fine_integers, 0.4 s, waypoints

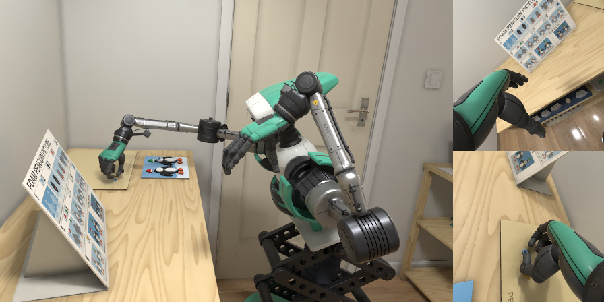R 731 -233 17, 0 1 -100, 50 87 0, 6, tips 18 32 106, 18 63 108, 7 43 74, -10 41 66, -21 39 60. L 339 331 272, 1 0 -100, -100 1 -1, 96, tips 15 12 123, 21 -106 124, 4 -106 125, -13 -107 122, -28 -104 102. Base. Camera 528 1135 561, -15 -94 -29, -99 13 7
73122,-23257,1694,-8106,-30290,-101,631,1775,3168,10645,1773,6265,10791,651,4334,7404,-1012,4059,6574,-2149,3895,5960,33888,33068,27241,-22100,22241,-126,9600,1507,1202,12308,2108,-10568,12423,400,-10621,12529,-1252,-10690,12154,-2812,-10439,10221,0,0,0

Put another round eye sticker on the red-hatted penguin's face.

73135,-23283,325,-8024,-30325,23,696,1774,3112,10649,1754,6329,10854,648,4336,7416,-1016,4063,6584,-2151,3918,5914,33853,32999,27286,-22228,22215,7,9600,1507,1202,12308,2108,-10567,12423,400,-10620,12530,-1252,-10690,12154,-2812,-10438,10221,5,7,-3
